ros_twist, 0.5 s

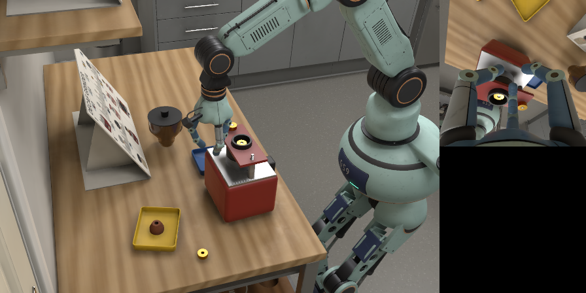R 508 -12 219, -1 -1 -100, -7 -100 1, 36, tips 0 -26 146, 23 13 146, -22 14 146. Base. Camera 895 928 1002, -31 -73 -61, -92 38 2

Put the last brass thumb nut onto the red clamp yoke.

twist: {linear: {x: 0.096, y: 0.173, z: -0.160}, angular: {x: 0.01, y: 0.01, z: 1.94}}
gripper: {position: 0.036}
thumb: {thumb_x: 0.000, thumb_y: 0.000, thumb_z: 0.000}
index: {index_x: 0.000, index_y: 0.000, index_z: 0.000}
middle: {middle_x: 0.000, middle_y: 0.000, middle_z: 0.000}
cmd_vel: {linear: {x: 0.000, y: 0.000}, angular: {z: 0.000}}
